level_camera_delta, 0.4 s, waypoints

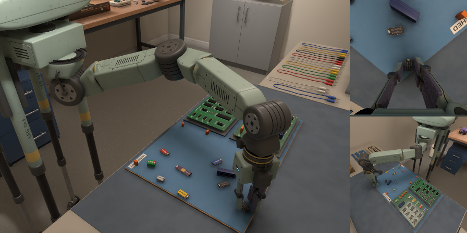R 181 550 438, 0 100 0, 98 0 21, 27. Base. Camera 585, 0 56 83, 100 -1 0

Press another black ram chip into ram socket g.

R500506500 B500500500
